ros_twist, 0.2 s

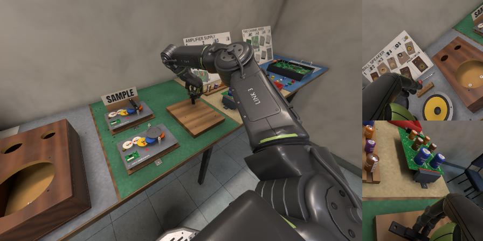R 548 -415 72, 0 0 -100, -62 -79 0, 8, tips 15 35 124, 24 56 126, 6 59 125, -9 40 58, -21 40 53. L 250 346 353, 0 0 -100, -100 0 0, 96, tips 15 12 123, 21 -106 124, 4 -106 125, -13 -107 122, -28 -104 102. Base. Head -33 42. Camera 91 -45 432, 62 -40 -67, -54 -84 0

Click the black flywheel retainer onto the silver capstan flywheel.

right_twist: {linear: {x: -0.001, y: -0.003, z: 0.020}, angular: {x: 0.00, y: 0.00, z: 0.00}}
right_gripper: {position: 0.000}
right_thumb: {thumb_x: 0.000, thumb_y: 0.000, thumb_z: 0.000}
right_index: {index_x: 0.000, index_y: 0.000, index_z: 0.000}
right_middle: {middle_x: 0.000, middle_y: 0.000, middle_z: 0.000}
right_ring: {ring_x: -0.004, ring_y: 0.006, ring_z: -0.006}
right_little: {little_x: -0.002, little_y: 0.006, little_z: -0.007}
left_twist: {linear: {x: 0.000, y: 0.000, z: 0.000}, angular: {x: 0.00, y: 0.00, z: 0.00}}
left_gripper: {position: 0.096}
left_thumb: {thumb_x: 0.000, thumb_y: 0.000, thumb_z: 0.000}
left_index: {index_x: 0.000, index_y: 0.000, index_z: 0.000}
left_middle: {middle_x: 0.000, middle_y: 0.000, middle_z: 0.000}
left_ring: {ring_x: 0.000, ring_y: 0.000, ring_z: 0.000}
left_little: {little_x: 0.000, little_y: 0.000, little_z: 0.000}
cmd_vel: {linear: {x: 0.000, y: 0.000}, angular: {z: 0.00}}
head: {pan: 0.00, tilt: 0.00}
